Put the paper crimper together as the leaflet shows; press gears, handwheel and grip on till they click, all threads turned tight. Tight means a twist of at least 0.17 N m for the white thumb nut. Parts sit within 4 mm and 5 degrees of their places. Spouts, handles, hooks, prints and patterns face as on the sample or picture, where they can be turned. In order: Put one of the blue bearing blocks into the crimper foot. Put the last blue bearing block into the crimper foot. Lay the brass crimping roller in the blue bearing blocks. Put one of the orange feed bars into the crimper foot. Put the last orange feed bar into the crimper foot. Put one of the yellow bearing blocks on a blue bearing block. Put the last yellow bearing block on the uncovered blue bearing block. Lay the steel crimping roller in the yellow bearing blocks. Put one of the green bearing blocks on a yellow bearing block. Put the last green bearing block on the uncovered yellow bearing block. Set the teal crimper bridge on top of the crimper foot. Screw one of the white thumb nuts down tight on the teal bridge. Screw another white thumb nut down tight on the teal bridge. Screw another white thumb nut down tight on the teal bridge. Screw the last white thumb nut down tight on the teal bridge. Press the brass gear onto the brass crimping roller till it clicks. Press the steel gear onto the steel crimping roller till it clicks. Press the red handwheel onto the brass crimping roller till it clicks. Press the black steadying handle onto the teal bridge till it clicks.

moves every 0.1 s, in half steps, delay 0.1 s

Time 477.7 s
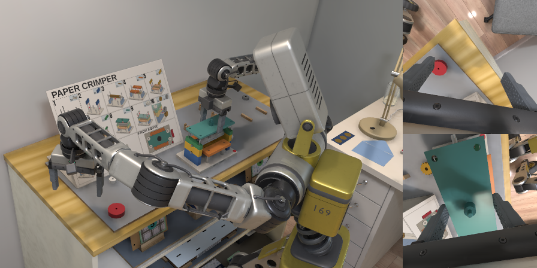C534 R530721584499600500569500427071e593670621 L437715484500600500401500512110e490662435

R499518502
R500518500
R501518498
R501516498
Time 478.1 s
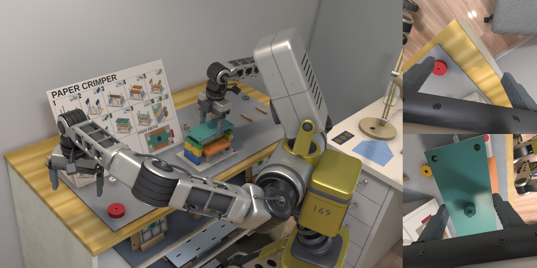C534 R530725584499600500569500427071e593672621 L437715484500600500401500512110e490662435

R500514500
R500510500
R500506500
hold
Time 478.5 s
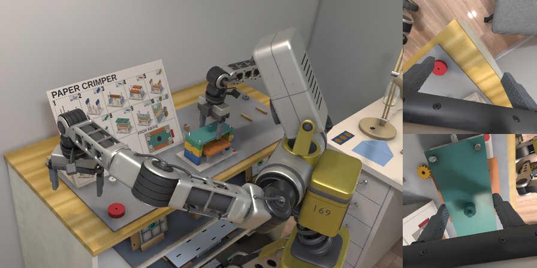C534 R530728584499600500569500427071e593673621 L437715484500600500401500512110e490662435

R500500500
hold
R500500500500500500510
R500500500500500500509
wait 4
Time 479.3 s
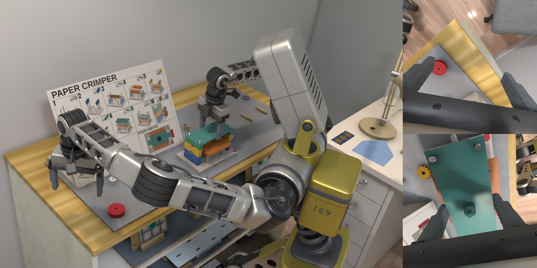C534 R530728584499600500569501427080e593673621 L437715484500600500401500512110e490662435

hold
hold
hold
R499490502 L503504512500502500460
R502478505 L507508529500506500460
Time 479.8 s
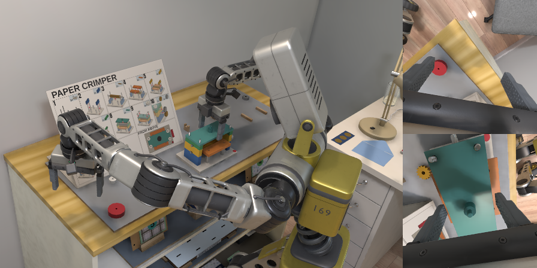C534 R530726585499600500569501427080e593673621 L437716485500600500401500513079e490662436

R513470521500502500500 L514512554500510500460
R526466541500504500500 L519516573500512500464
R541470563500506500500 L524518586500512500500
R550480577500506500500 L525520591500514500500
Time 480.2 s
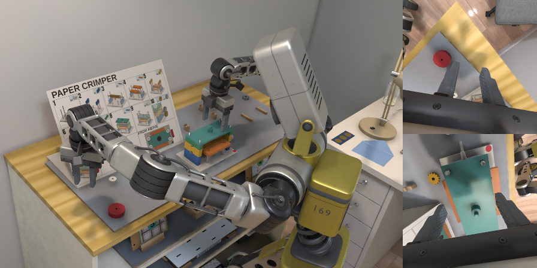C534 R536720593499600500567501426080e601673623 L441719499500600500402500521034e488663445

R553488585500506500500e578518505 L525522591500514500500
R553492590500506500500 L524522593502514501500
R555492591501508498500 L525520591502514501500
R556494589501508498500 L525520591500514500500e507512577
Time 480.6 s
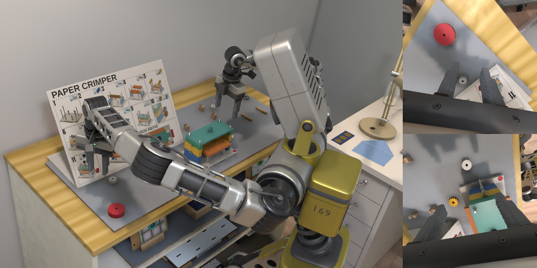C534 R549718615500600500562500422080e618678623 L447724522500600500405500532034e487665460

R556494589501508498500 L524524588500514500500e510516578
R556494589500508500500 L522526581500514500500e514520575
R554494588502508501500 L516534559500510500500
R554494588503506499500 L510540537502506501500
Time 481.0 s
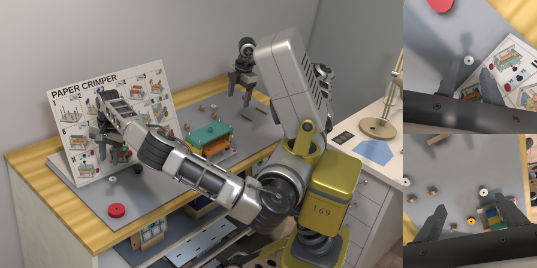C534 R560717632499600500558500419080e628683621 L451730536501600499408501540034e490670476

R553494585501506498500 L504546517
R549496579501506498500 L500546504
R537496561500506500500 L500536500
R524498541 L498524499
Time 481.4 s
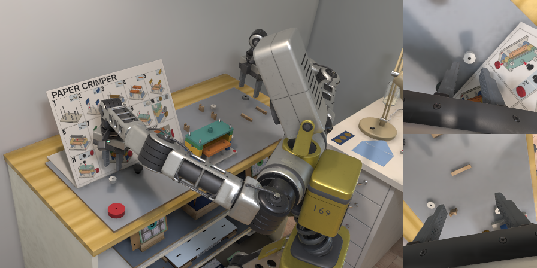C534 R571715649499600499554500416080e632686620 L452740538500600500409500541034e489674478

R511498520
R504500506 L500502500
hold
hold
L500510500
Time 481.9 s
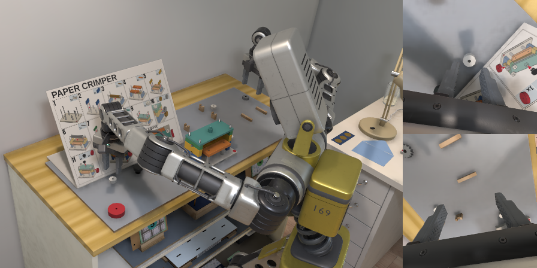C534 R572715651499600500554500416080e633686620 L452740538500600500409500541034e489675477

L501522498
L501532498
L501536498
L500534500
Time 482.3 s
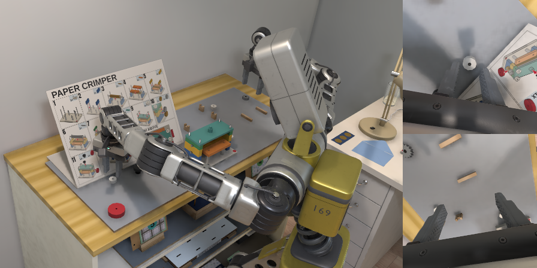C534 R572716651500600500554500416080e633686620 L452747538500600500409500541034e488678477

L501530498
L500522500
L500514500
L500508500
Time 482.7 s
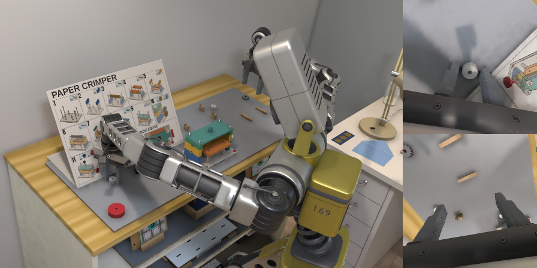C534 R572715651500600500554500416080e633686620 L452751538500600500409500541034e488681478

hold
hold
L500498500499500502466
hold
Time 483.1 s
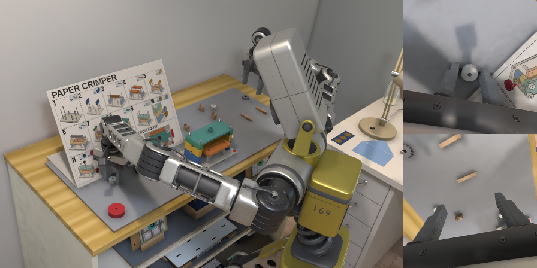C534 R572715651500600500554500416080e632686620 L452752538500600500409500541024e488681478

hold
hold
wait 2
L502492501
L504480502
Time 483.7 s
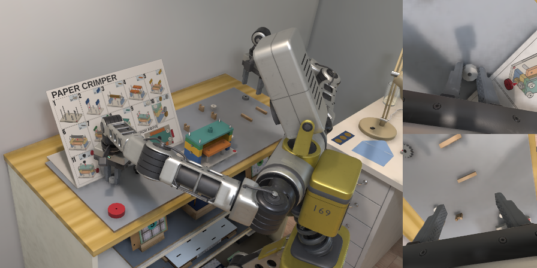C534 R572716651500600500554500416080e632686620 L452751538499600500409500541023e488680478

L515466506500494500500
L531458513500486500500
L553456523500478500500
L573458528500472500500
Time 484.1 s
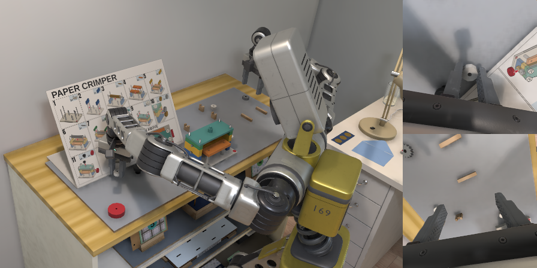C534 R572715651500600500554500416080e632686620 L459743541499600500405499532023e489674477

L584462533500468500500
L585462536501466498500e521456517
L585462536501464498500
L586464534500464500500
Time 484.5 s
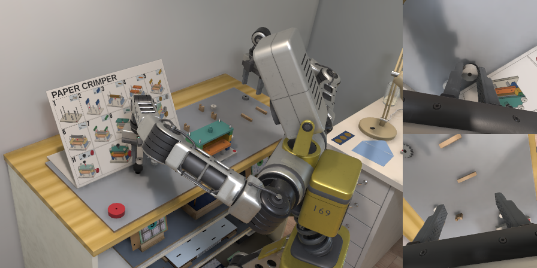C534 R572716651500600500554500416080e632686620 L477734549499600500400499507023e493664480

L587464535500464500500
L587462537501466498500
L585462536499466497500
L586464534498464499500
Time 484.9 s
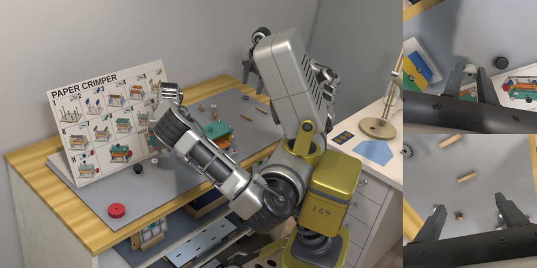C534 R572715651500600500554500416080e632686620 L496726556500600500402500481023e500657486

L587464535500464500500
L586464534500466500500
L577468533501468498500
L568474529501472498500
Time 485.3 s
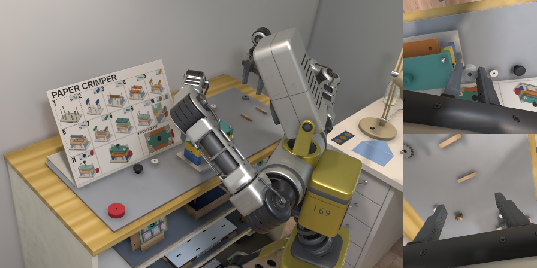C534 R572715651500600500554500416080e632686620 L515719563500600499410500456023e510651493

L548484520500480500500
L526494511500490500500
L509498504
hold
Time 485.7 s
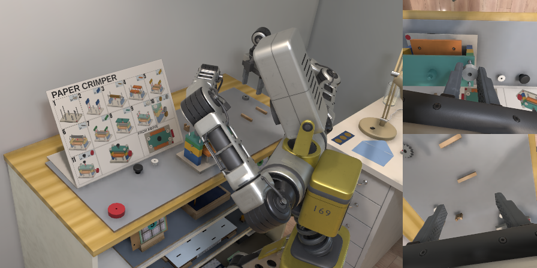C534 R572715651500600500554500416080e632686620 L522717566500600500415500448023e514649496

L500500500
hold
L500502500
L498508499e504496502
L498516499
L498522499502500501500
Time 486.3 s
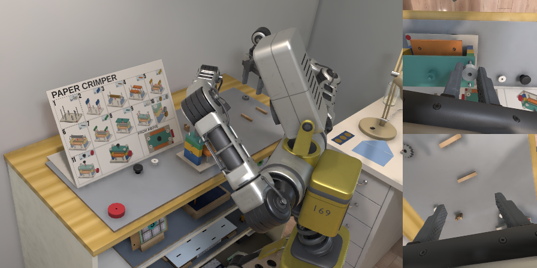C534 R572715651499600500554500416080e633686620 L521718566500600500415500448023e514649496

L497524501
L497520501
L500518500
L500516500
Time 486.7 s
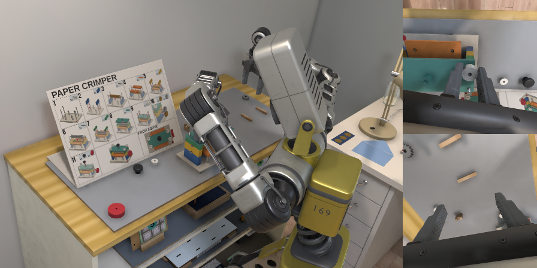C534 R572715651499600500554500416080e633686620 L521722566500600501415500448023e513650496

L500518500
L500508500
hold
hold
L499500502500544500500
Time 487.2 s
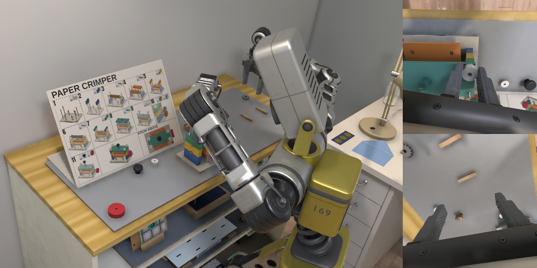C534 R572716651499600500554500416080e633686620 L521725566500600500415500448023e513651497

L499500502500590500500
L499500502500606500500
L499500502500606500500
L499500502500606500500
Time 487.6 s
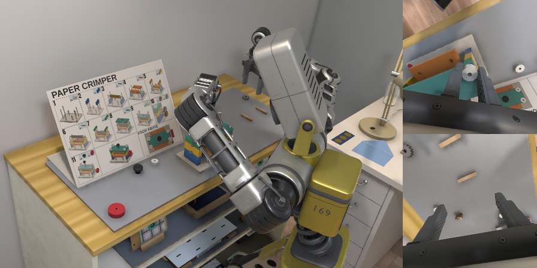C534 R572715651499600500554500416080e633686620 L521725566500600500400500508023e508656496

L500500500500608500500e487518499
L502500501500608500500
L502500501500608500500
L502500501500608500500
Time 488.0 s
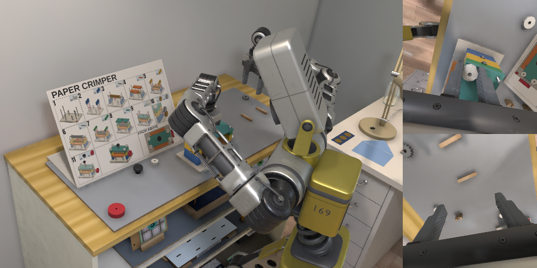C534 R572716651500600500554500416080e632686620 L521725566500600500445500584023e506661496

L502500501500608500500
L502500501500606500500
L503500499500606500500e494512500
L503500499500608500500
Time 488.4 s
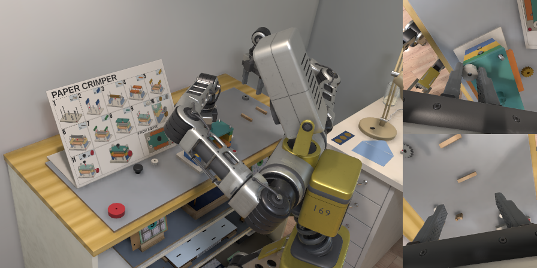C534 R572715651500600500554500416080e633686620 L521725567500600500522500598023e504665496

L503500499500608500500
L503500499500608500500
L503500499500608500500
L501500498500608500500
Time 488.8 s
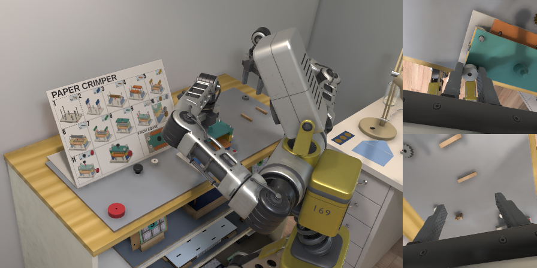C534 R572716651500600500554500416080e633686620 L521725567500600500586500551023e502669497

L501500498500600500500
L501500498500562500500
L501500498500514500510
L501500498500458500509e502486494
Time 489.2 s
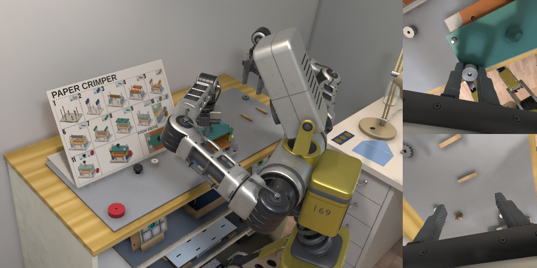C534 R572716651500600500554500416080e633686620 L521725567500600500600500506023e502671497

L501500498500412500500
L500498500500392500500
L500500500501390498500
L500500500502390501500
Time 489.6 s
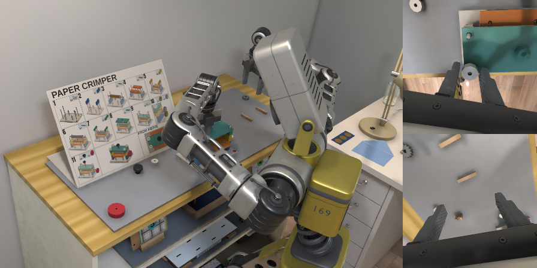C534 R572716651500600500554500416080e633686620 L521725567500600500569500572032e503667497

L501500498500390500500
L500500500500390500500e509478499
L499500502500388500500
L500500500500388500500
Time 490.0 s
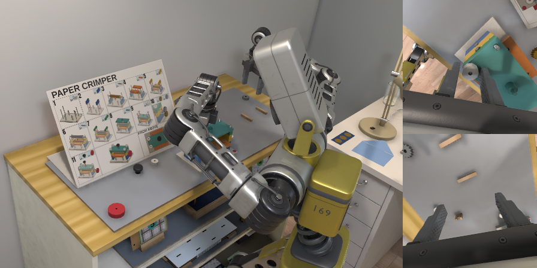C534 R572715651499600500554500416080e633685620 L521725566500600500504500600032e504663497

L500500500501390498500
L500500500501390498500
L500500500500390500500e515474500
L500500500500390500500
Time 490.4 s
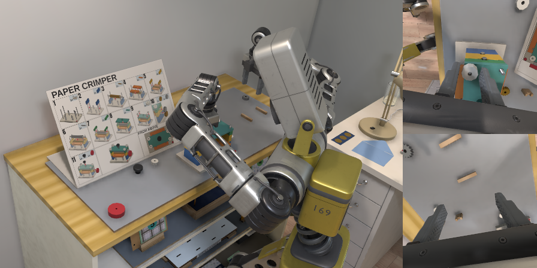C534 R572716651500600500554500416080e633686620 L521725566500600500428500570032e507659496

L500498500500390500500
L500500500500390500500
L500500500500390500500
L500500500500390500500
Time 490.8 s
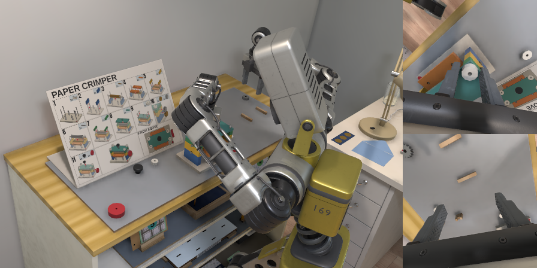C534 R572716651500600500554500416080e633686620 L521725567500600500400500494032e510654497

L498500499500390500500e525474502
L500500500500390500500
L502500501500390500500
L500500500500390500500e512488503
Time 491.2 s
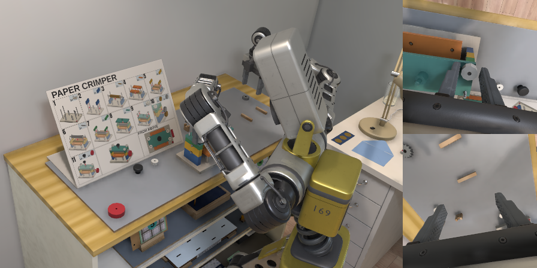C534 R572716651500600500554500416080e632686620 L521725566500600500437500422032e515649497

L500500500500390500500e502498501
L500500500500390500500e502498501
L500500500500388500500e500500500
L500500500500388500500e498502499
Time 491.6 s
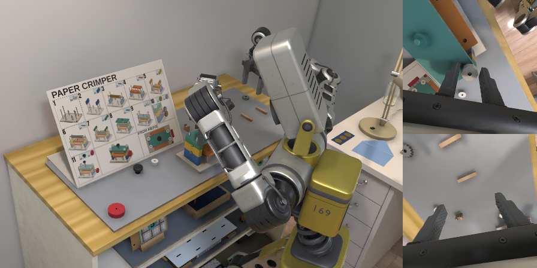C534 R572715651499600500554500416080e633686620 L521725567500600500515500401032e516649497

L498500499500390500500
L500500500500390500500e514488502
L502500501501398498500
L500500500501436498500
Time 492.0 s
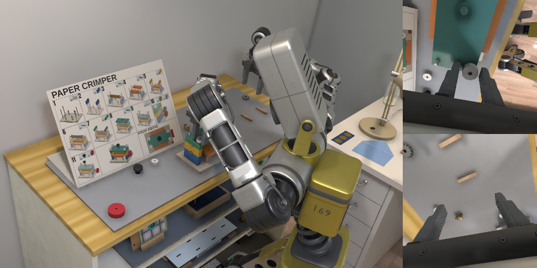C534 R572715651499600500554500416080e633686620 L521725567500600500583500445032e518647498

L498498499500484500468
L500500500500542500500
L500500500500588500500
L500500500500608500500
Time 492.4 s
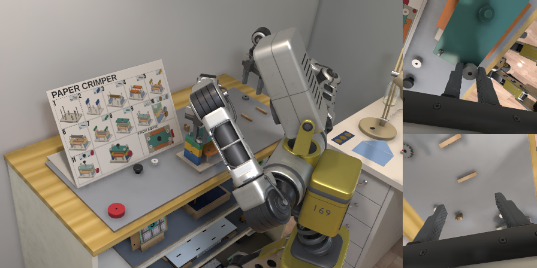C534 R572716651500600500554500416080e633686620 L521725566500600501574500433022e516648497

L500500500500612500500
L500500500500610500500
L500500500499610502500
L500500500500610500500
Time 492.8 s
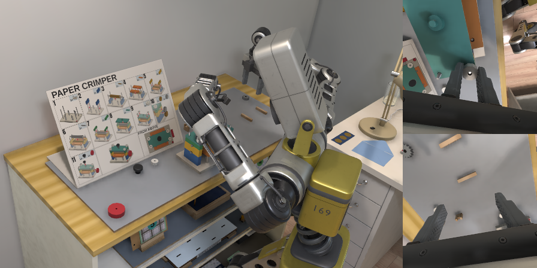C534 R572716651499600500554500416080e633686620 L521725566500600500511500401022e511654497

L501500498500610500500
L501500498500610500500
L501500498500610500500e487518499
L501500498500612500500
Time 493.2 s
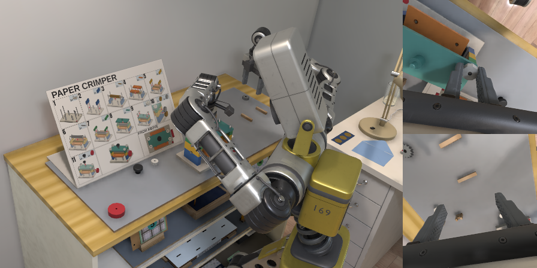C534 R572716651499600500554500416080e633686620 L521725567500600500434500425022e507658497

L501500498500612500500
L501500498500610500500
L501500498500610500500
L501500498500610500500
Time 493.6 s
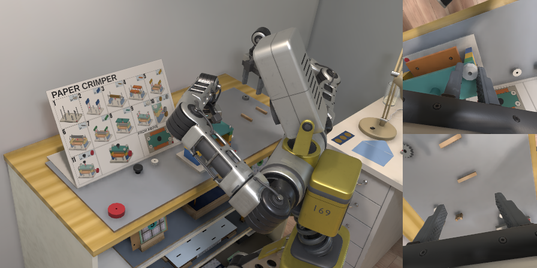C534 R572716651499600500554500416080e633686620 L521725567500600500400500509022e505663497

L501500498500610500500
L500500500500610500500
L500500500500612500500e494514500
L500500500500612500500
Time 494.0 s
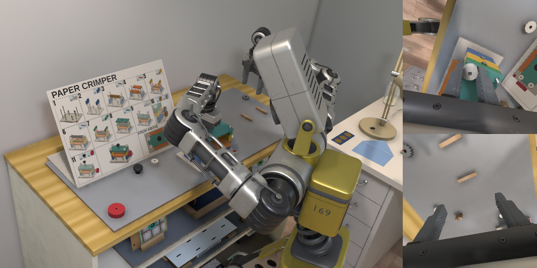C534 R572715651499600500554500416080e633686620 L521725567500600500440500580022e503667497

L500500500500610500500
L500500500500610500500
L500500500500610500500
L500500500500610500500
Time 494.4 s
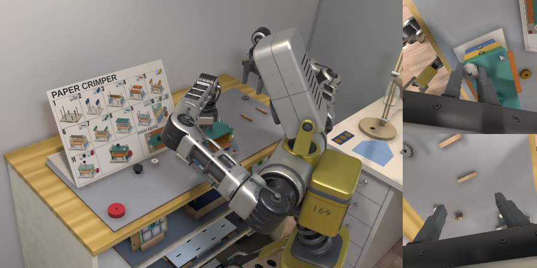C534 R572716651499600500554500416080e633686620 L521725566500600500508500600022e502671497

L500500500500610500500
L500500500500612500500
L500500500500612500500e498506499
L500500500500610500500
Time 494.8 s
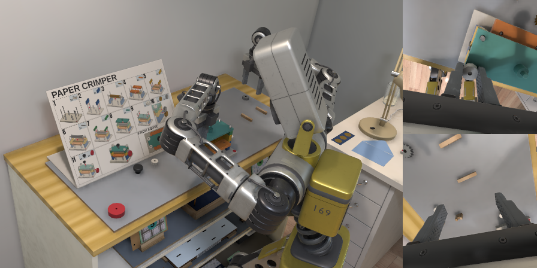C534 R572716651500600500554500416080e633686620 L521725566500600500579500561022e501673497

L500500500500602500500
L500500500500564500500
L500500500500524500500
hold
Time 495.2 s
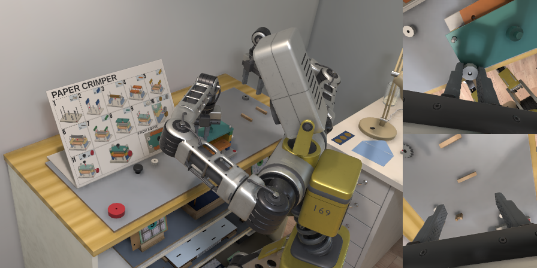C534 R572716651499600500554500416080e633686620 L521725566500600500600500506022e501675497

hold
L500500500500454500510
L500500500500410500500
L500500500500394500500
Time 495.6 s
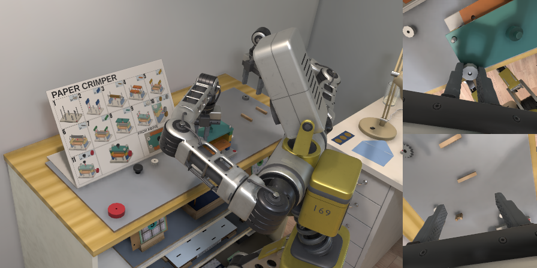C534 R572716651499600500554500416080e633686620 L521725566500600500596500528032e501674497

L500500500500392500500
L500500500500392500500
L500500500500394500500e505480498
L500500500501394498500
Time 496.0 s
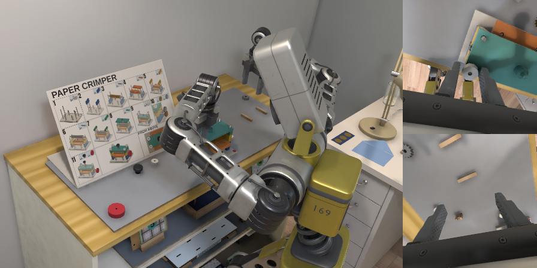C534 R572716651500600500554500416080e633686620 L521725566500600500546500589032e502671497

L500500500500392500500
L500500500500392500500
L500500500500394500500
L500500500500394500500
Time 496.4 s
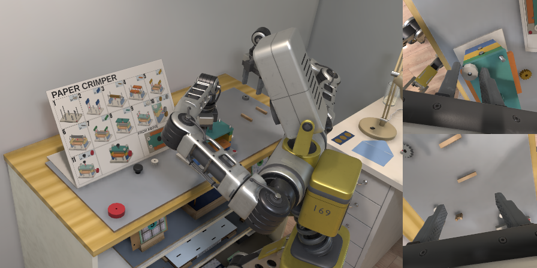C534 R572716651500600500554500416080e633686620 L521725566500600500459500591032e502668497

L500500500500392500500
L503500499500392500500
L500500500500394500500
L500500500500394500500
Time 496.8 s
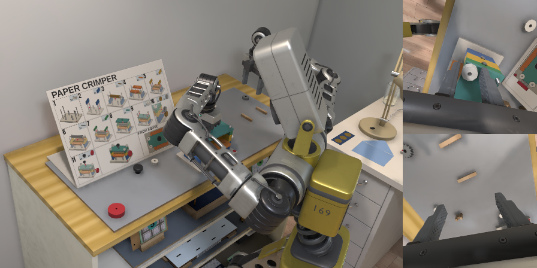C534 R572715651500600500554500416080e633686620 L521725566500600500409500542032e504665497

L500500500500392500500e512476498
L500500500502394501500
L500500500500394500500
L500500500500392500500
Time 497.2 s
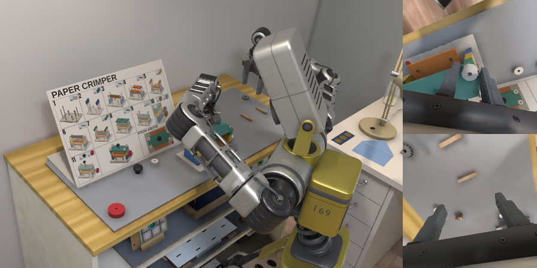C534 R572716651500600500554500416080e633686620 L521725566500600500407500464032e506660496

L500498500500392500500
L501500498500394500500
L500500500500394500500
L500500500500394500500
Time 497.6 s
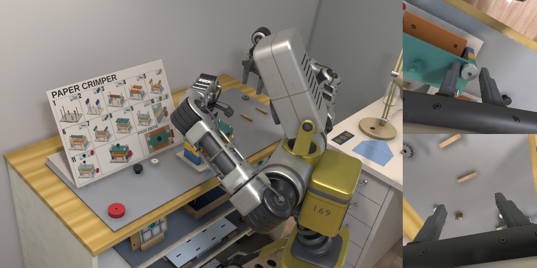C534 R572715651500600500554500416080e632686620 L521725566500600500461500408032e509656497

L500500500500392500500
L500500500500392500500e523474501
L499500502500394500500
L500500500500394500500
